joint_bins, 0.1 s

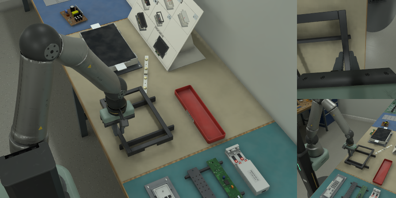R joints 56 16 -13 136 7 29 -76, 166 -321 52, 0 0 -100, 0 100 0, 14. Torso joints 426. Base. Camera -701 -29 1220, 61 -29 -74, -43 -90 0

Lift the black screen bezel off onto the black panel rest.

128 128 128 128 128 128 128 0 128 128 128 128
